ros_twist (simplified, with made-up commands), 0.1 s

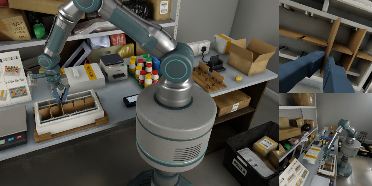R 309 516 96, 0 0 -100, -17 99 0, 3. Base. Camera -651 340 790, 79 -21 -58, -25 -97 1

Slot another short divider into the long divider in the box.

twist: {linear: {x: 0.001, y: -0.004, z: -0.063}, angular: {x: 0.00, y: 0.00, z: 0.00}}
gripper: {position: 0.000}
cmd_vel: {linear: {x: 0.000, y: 0.000}, angular: {z: 0.00}}
